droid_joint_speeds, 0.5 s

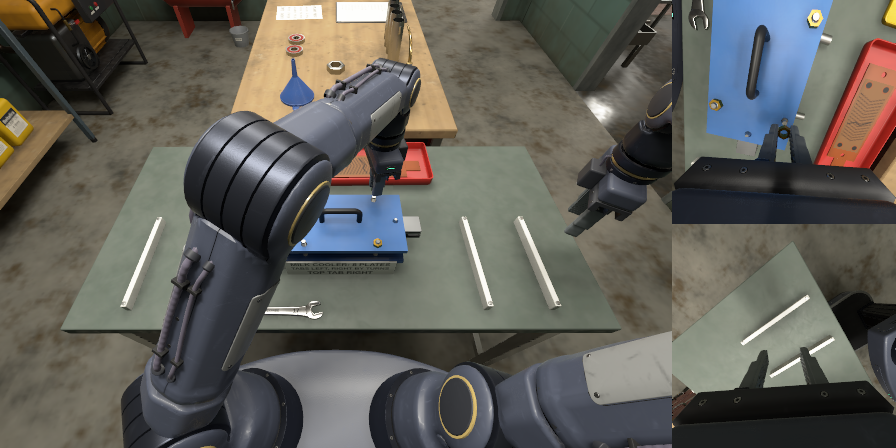R joints 11 3 -13 94 -18 76 -81, 360 -430 1016, 0 0 -100, -87 50 0, 45. L joints -57 53 -35 68 10 76 128, 477 -85 972, 0 0 -100, 98 18 0, 16. Torso joints 450. Base. Head 0 55. Camera 44 -2 1453, 57 0 -82, 0 -100 0

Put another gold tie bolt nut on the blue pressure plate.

[0.00, 0.00, 0.00, 0.00, 0.00, 0.00, 0.00, 0.59, 0.01, 0.04, 0.01, 0.07, 0.01, -0.11, -0.01, 1.00, 0.000, 0.000, 0.000, 0.000, 0.00, 0.00]
